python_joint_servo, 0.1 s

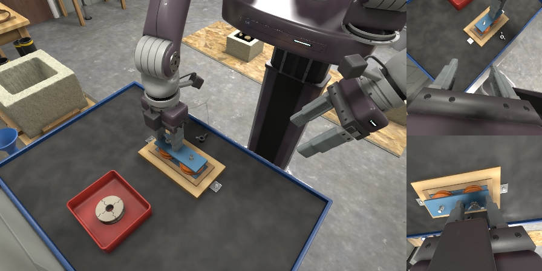R joints -16 47 26 68 0 39 15, 518 -57 64, -1 0 -100, 2 -100 0, 46. L joints 25 2 48 104 68 41 41, 414 202 185, 36 -50 -79, -82 -57 -1, 66. Torso joints 891. Base. Camera 773 251 532, -51 -41 -75, -64 77 2
right.servo_j([-0.283, 0.818, 0.453, 1.187, -0.004, 0.689, 0.269])
right.gripper.move(0.046)
left.servo_j([0.432, 0.028, 0.840, 1.816, 1.192, 0.712, 0.712])
left.gripper.move(0.066)
torso.move(0.891)
base.move(0.000, 0.000, 0.000)

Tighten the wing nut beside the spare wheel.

right.servo_j([-0.285, 0.817, 0.454, 1.189, -0.010, 0.687, -0.222])
